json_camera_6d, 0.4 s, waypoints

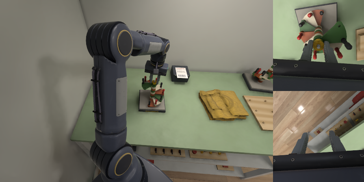R 534 315 372, 0 65 76, -75 -50 43, 50. L 102 -55 753, 0 65 76, -96 -21 18, 25. Base. Head 45 49. Camera 728, 0 -65 -76
{"right": {"position": [0.534, 0.315, 0.372], "rotation": [-0.661, 0.567, -0.492, -0.750, -0.502, 0.430], "gripper": 0.050}, "left": {"position": [0.102, -0.055, 0.753], "rotation": [-0.274, 0.730, -0.626, -0.962, -0.209, 0.178], "gripper": 0.025}, "base": [0.000, 0.000, 0.000], "head": [0.781, 0.859]}

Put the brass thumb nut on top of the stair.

{"right": {"position": [0.534, 0.315, 0.372], "rotation": [-0.661, 0.567, -0.492, -0.750, -0.503, 0.429], "gripper": 0.050}, "left": {"position": [0.102, -0.055, 0.753], "rotation": [-0.943, 0.253, -0.218, -0.334, -0.716, 0.614], "gripper": 0.020}, "base": [0.000, 0.000, 0.000], "head": [0.781, 0.859]}
